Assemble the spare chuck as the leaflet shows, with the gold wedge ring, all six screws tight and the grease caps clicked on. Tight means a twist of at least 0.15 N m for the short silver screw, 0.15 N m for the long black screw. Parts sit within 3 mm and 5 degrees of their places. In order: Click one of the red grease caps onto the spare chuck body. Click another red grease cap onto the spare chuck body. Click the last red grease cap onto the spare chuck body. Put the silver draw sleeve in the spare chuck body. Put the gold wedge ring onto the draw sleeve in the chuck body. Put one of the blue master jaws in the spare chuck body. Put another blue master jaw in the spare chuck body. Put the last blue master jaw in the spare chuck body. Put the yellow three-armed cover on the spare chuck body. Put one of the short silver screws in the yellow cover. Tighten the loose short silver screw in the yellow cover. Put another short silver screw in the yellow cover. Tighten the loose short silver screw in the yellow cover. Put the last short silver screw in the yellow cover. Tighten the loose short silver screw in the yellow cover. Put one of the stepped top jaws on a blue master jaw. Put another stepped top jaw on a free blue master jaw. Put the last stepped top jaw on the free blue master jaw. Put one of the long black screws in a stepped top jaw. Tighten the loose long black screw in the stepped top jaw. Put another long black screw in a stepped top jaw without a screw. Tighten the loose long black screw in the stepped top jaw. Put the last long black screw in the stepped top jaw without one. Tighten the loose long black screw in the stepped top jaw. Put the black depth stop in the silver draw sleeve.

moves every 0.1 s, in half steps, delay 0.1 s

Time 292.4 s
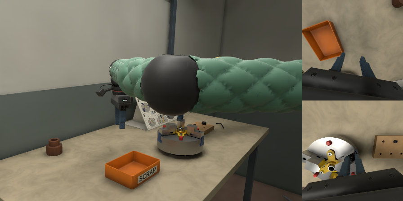C512 R540586540500600500530500595016e648532606 L474579486500600500459500591046e515516365

R503498501500488500500
R503498501
R503498501500522500500
R503498501500564500500
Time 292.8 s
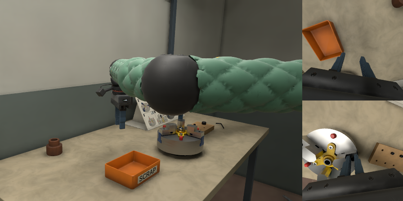C512 R540586540500600500510500599011e648531606 L474579486500600500459500591046e515516365

R504498502500594500500
R505498501500606500500
R505498501500610500500
R505498501500608500500
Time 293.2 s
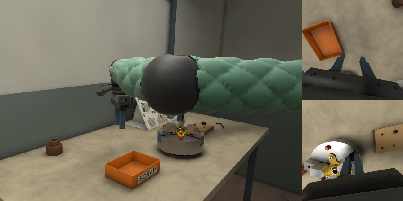C512 R540586540500600500566500575011e649533606 L474579486500600500459500591046e515516365

R507498501500606500500
R507498501500608500500
R506498499500610500500
R506498499500610500500
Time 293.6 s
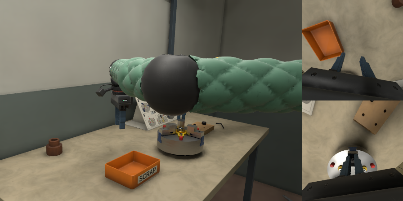C512 R541586541500600500600500504011e649536606 L474579486500600500459500591046e515516365

R506498499500610500500
R505498497500608500500
R505498497500608500500
R505498497500608500500
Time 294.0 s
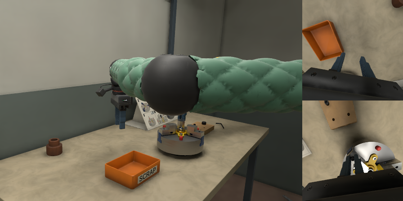C512 R541586540500600500571500429011e650540605 L474579486500600500459500591046e515516365

R505498497500606500500
R505498497500598500514
R503498498500564500504
R503498498500524500500
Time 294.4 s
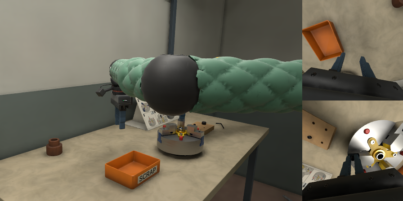C512 R542586540500600500500500400011e650544605 L474579486500600500459500591046e515516365

hold
hold
hold
R504496502500454500500
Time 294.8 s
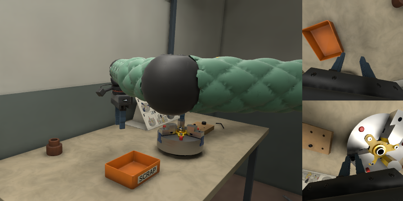C512 R542586540500600500490500401015e650544604 L474579486500600500459500591046e515516365

R505496504498410501500
R505496504498392501500
R503498505500390500500
R501498506500390500500
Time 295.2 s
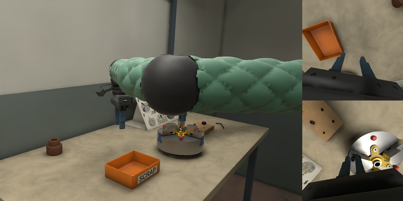C512 R542586540500600500550500413015e651542605 L474579486500600500459500591046e515516365

R499496505500390500500
R498496504500392500500
R498498501500392500500
R498498501500390500500
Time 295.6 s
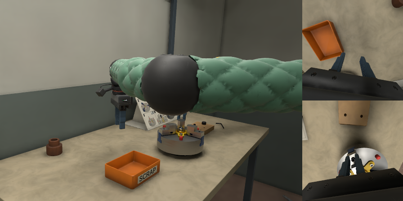C512 R541586541500600500597500478015e650538606 L474579486500600500459500591046e515516365

R497496499500392500500
R496496498500390500500
R498496497500390500500
R500496496500392500500
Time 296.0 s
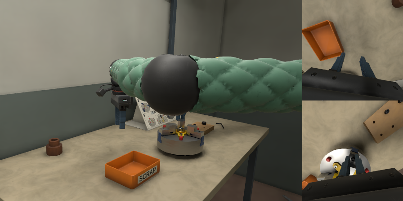C512 R540586541500600500583499555015e649535606 L474579486500600500459500591046e515516365

R502496496500392500500
R504498495500392500485
R504498495498418501500
R503496498500460500500
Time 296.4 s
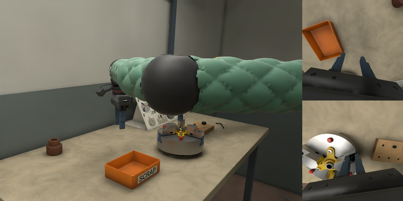C512 R540586540500600501519499598015e648532606 L474579486500600500459500591046e515516365

R503496501500492500500
hold
R503496501500530500500
R504496502500574500500
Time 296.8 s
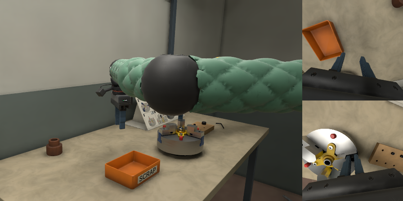C512 R540586540500600500513500599011e648532606 L474579486500600500459500591046e515516365

R505496501500602500500
R505496501500608500500
R505496501500610500500
R507496501500610500500
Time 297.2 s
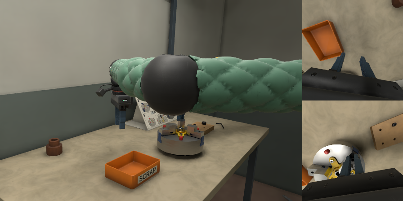C512 R540586541500600500577500564011e649534606 L474579486500600500459500591046e515516365

R506496499500612500500
R506496499500610500500
R506496499500610500500
R506496499501612502500
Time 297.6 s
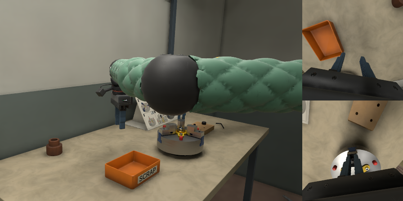C512 R541586541501600500599499487010e649537606 L474579486500600500459500591046e515516365

R506496499501614502500
R505496497498614501500
R505498497498604501500
R504498500500566500500
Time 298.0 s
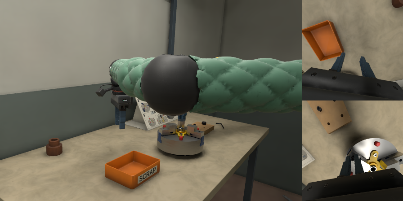C512 R541586540500600500557500418012e650541605 L474579486500600500459500591046e515516365

R504498500
hold
hold
R503498498500528500500
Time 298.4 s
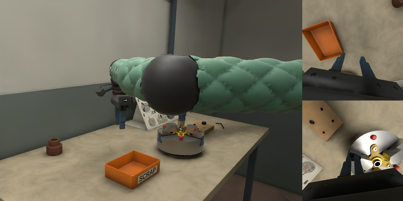C512 R542586540500600500541500409011e650542605 L474579486500600500459500591046e515516365

R503498498500558500500
R503498498500570500500
R504498500500568500500
R504498500500544500500
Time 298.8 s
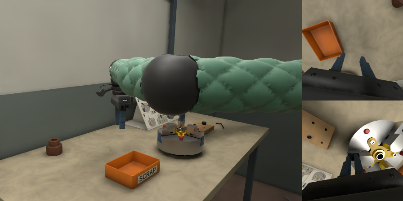C512 R542586540500600500503500400011e650544605 L474579486500600500459500591046e515516365

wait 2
R503498501500502500500
hold
R503498501500502500514
R503498501500502500504
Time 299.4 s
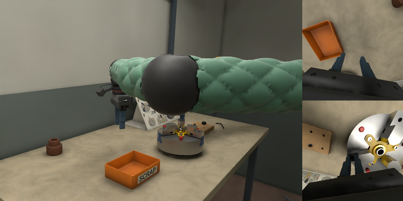C512 R542586540500600500490500400012e650545604 L474579486500600500459500591046e515516365

hold
hold
hold
hold
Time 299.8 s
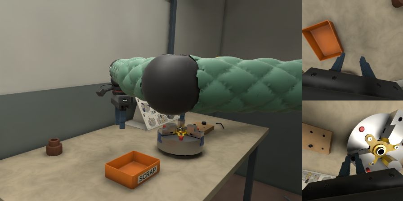C512 R542586540500600500489500401016e650545604 L474579486500600500459500591046e515516365

R503496501
hold
hold
hold
R502482499 L496492489
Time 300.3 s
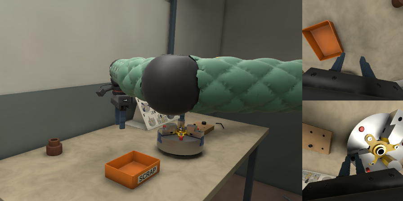C512 R542586540500600500489500401016e650545604 L474579486500600500459500591046e515516365

R503466501500498500504 L486488476
R508458509500492500500 L469482453
R515462522500482500505 L454480436e507496475
R524480546498460501500 L449486426e506498474
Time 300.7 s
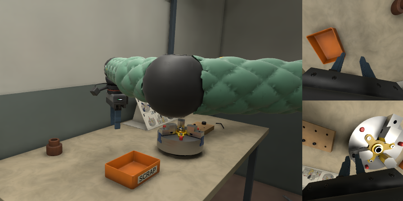C512 R542580541500600500494500400021e650542605 L469577479500600500459500591046e516516361

R534500572498438501504 L451494431e507506475
R544520593500424500500 L470510455499500503500e503510489
R547532602500416500504 L484516479
R547538602500414500500 L497510495
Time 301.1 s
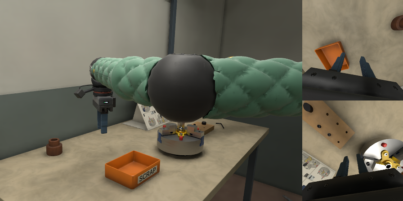C512 R550581558500600500541500409029e662539612 L460578466499600500459499591046e518515353

R548546600500414500503
R541550585500426500500
R534552568500440500500
R521542541500464500500
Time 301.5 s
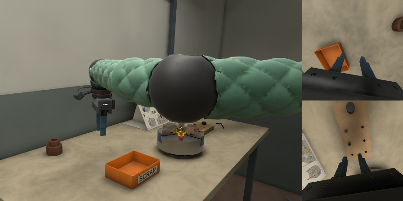C512 R558592577500600500584499446032e677540618 L459579466499600500459500591046e518516352

R511532519500482500500 L502498499
R504516507
R504504502
hold
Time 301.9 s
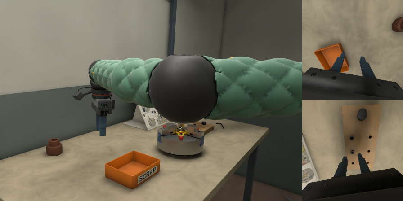C512 R560598582501600500591499458032e681542619 L459579466499600500459500591046e518516352

hold
R502508499501500502500
R502520499
R504532500
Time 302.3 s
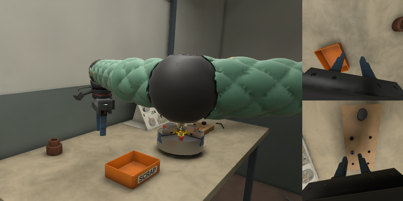C512 R560600582500600500591500458032e682543619 L459579466499600500459500591046e518516352

R503534501
R503526501
R503512498
R503504498
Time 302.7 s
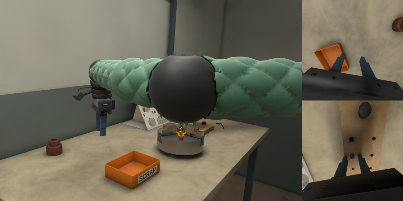C512 R560606582500600500591500458032e682546618 L459579466499600500459500591046e518516352

hold
hold
R503496501501500502468
hold
hold
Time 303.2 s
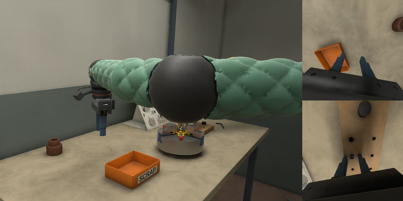C512 R560607581500600500591500458032e682546618 L459579466499600500459500591046e518516352

hold
R503498501
hold
R503492501
R503482501
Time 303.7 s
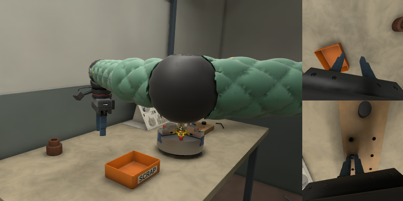C512 R560607582499600500591501458012e682546618 L459579466499600500459500591046e518516352

R503464501
R502448499
R502446499
R503458501
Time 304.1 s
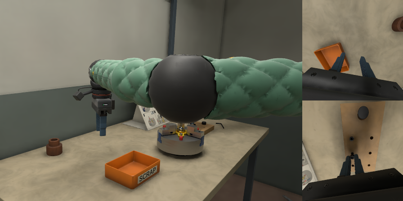C512 R560600582499600501591501458012e682544619 L459579466499600500459500591046e518516352

R503472501
hold
hold
hold
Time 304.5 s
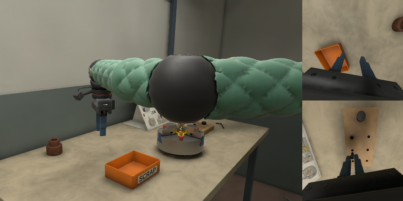C512 R560594582499600500591501458012e682541619 L459579466499600500459500591046e518516352

R502482499
R501462497e483484498
R499432489500498500500e476472498
R493410479500494500500e468468495
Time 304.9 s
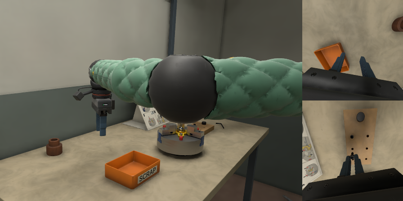C512 R560590581499600501591501458012e682539619 L459579466499600500459500591046e518516352

R479402459500486500500e447464488
R468410440499480498500e432468481
R458424423499476498500e415472472
R452444412500472500500e412480467
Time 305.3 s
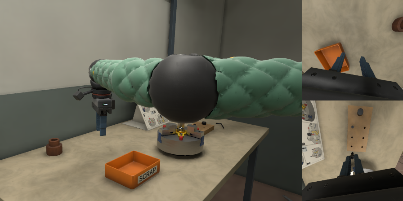C512 R554570571500600500595500469012e673531618 L459579466499600500459500591046e518516352

R448462405500470500500
R445474400500468500500
R444486398498466501500
R445494395498466501500
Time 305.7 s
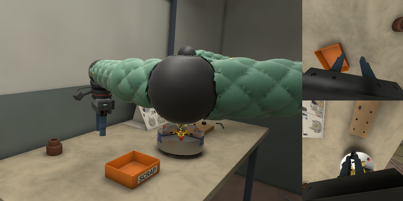C512 R542563550500600500600500492012e655526610 L459579466499600500459500591046e518516352

R446500397500468500500
R445504395500468500500
R445514395498468501500
R447524399499468503500
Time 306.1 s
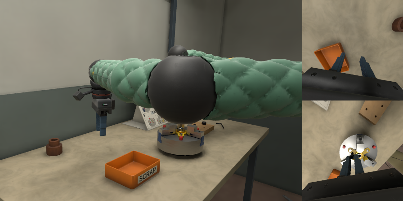C512 R530564527501600500599499516012e636526598 L459579466499600500459500591046e518516352

R453538414501472502500
R464548433501478502500
R482546460498486501500
R495534482
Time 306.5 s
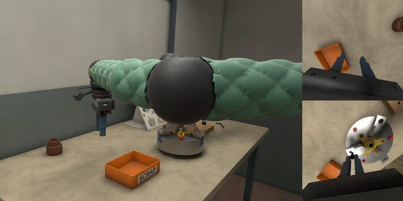C512 R520574509501600500594499535012e622529585 L459579466499600500459500591046e518516353

R501514497
hold
hold
L502496499
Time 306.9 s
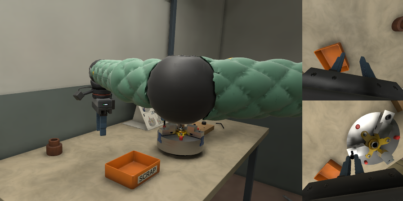C512 R519577509500600500593500536012e621532584 L459579466499600500459500591046e518516353

R503500501
R502506499
R502512499501498502500
R502514499
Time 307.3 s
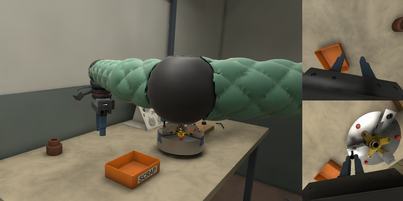C512 R519578508500600500593500536012e621532584 L459579466499600500459500591046e518516353

R502516499
R502520499
R503524501
R503518501
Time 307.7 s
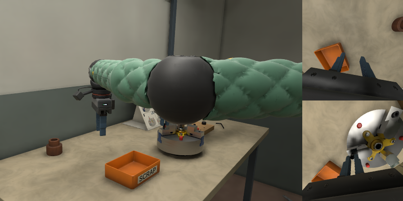C512 R519583508500600500593500536012e621534583 L459579466499600500459500591046e518516353

R503510501
hold
hold
hold
R502500499500548500500
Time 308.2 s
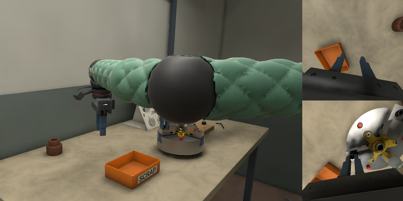C512 R519585508500600500593500536012e621535583 L459579466499600500459500591046e518516353

R500500500500594500500
R500500500500610500500
R500500500500612500500
R501500502500612500500
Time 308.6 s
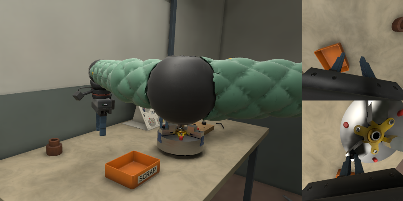C512 R518585508500600500598500482012e621537582 L459579466499600500459500591046e518516353

R501500502500612500500
R502500503500614500500e493534483
R502500503500614500500
R504500502500614500500
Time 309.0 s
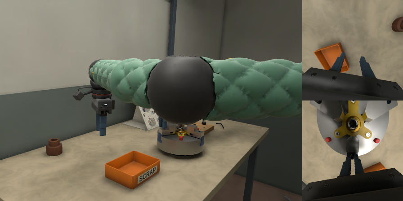C512 R518585509500600500553500415012e621542581 L459579466499600500459500591046e518516353

R505500504500612500500
R506500503500614500500
R506500503500614500500
R506500503500612500500
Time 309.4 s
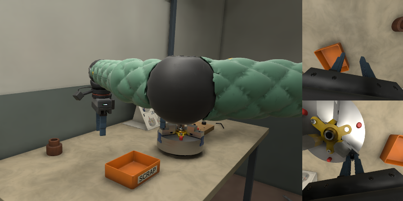C512 R517585510500600500472500404012e621547580 L459579466499600500459500591046e518516353

R505500501500612500500e495540480
R505500501500598500514
R504500500498552501504
hold
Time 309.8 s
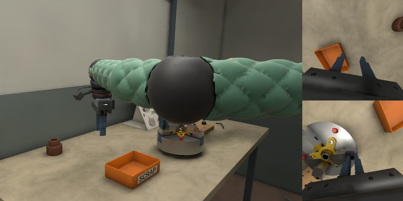C512 R518585510500600500412500453017e622553579 L459579466499600500459500591046e518516353

hold
R503496501500484500500
R500492500500442500500
R500490500500406500500
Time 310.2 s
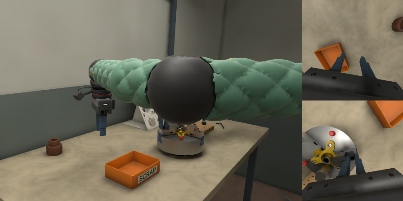C512 R518586510500600499411500455016e622554579 L459579466499600500459500591046e518516353

R499492498500394500500
R498496497500392500500
R500496496500392500500
R501496495498392501500
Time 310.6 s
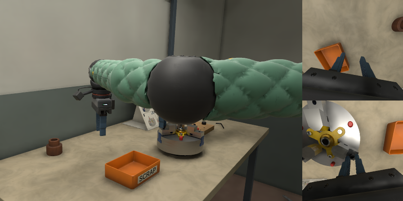C512 R517585510501600500466500406016e621547580 L459579466499600500459500591046e518516353

R504496495498390501500
R506496494500388500500
R506496494500386500500e491490492
R507494496500386500500
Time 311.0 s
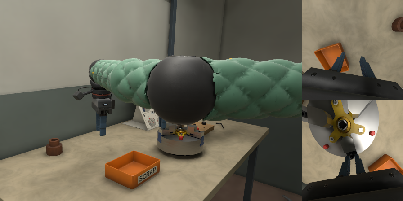C512 R517585508501600500546500411016e620541581 L459579466499600500459500591046e518516353

R508498498500390500500
R509498500498388501500
R509496500498390501500
R506494503500394500500
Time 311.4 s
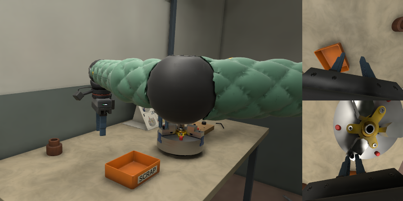C512 R518585508500600500597500476016e621538582 L459579466499600500459500591046e518516353

R506496503500402500484
R505498501500442500500
R503498501500480500500
R503496501
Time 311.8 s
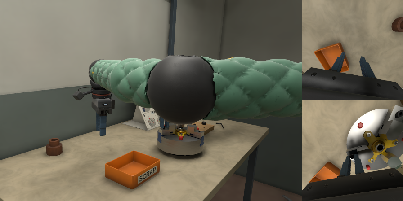C512 R519585508500600501592500540012e621534583 L459579466499600500459500591046e518516353

R503496501500512500500
R503498501500550500500
R501498502500588500500
R501498502500604500500e491530484
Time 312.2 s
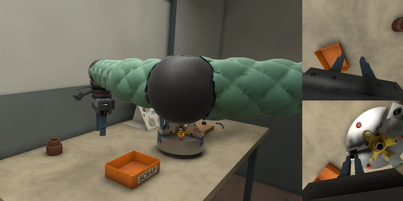C512 R519585508500600500597500526012e621535583 L459579466499600500459500591046e518516353

R501498502500608500500
R501498502500610500500
R501498502500610500500
R504496502500608500500
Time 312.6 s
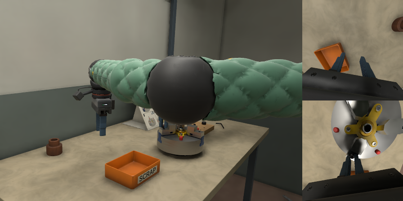C512 R518585508500600500586500448012e621539582 L459579466499600500459500591046e518516353

R504496502500610500500
R502498503500608500500
R502498503500608500500
R504496502500608500500e492532482
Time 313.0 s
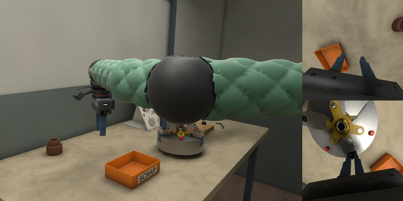C512 R518585509500600500521500402012e621543581 L459579466499600500459500591046e518516353

R505496504500608500500
R505496501500610500500
R505498501500610500500
R505498501500608500514
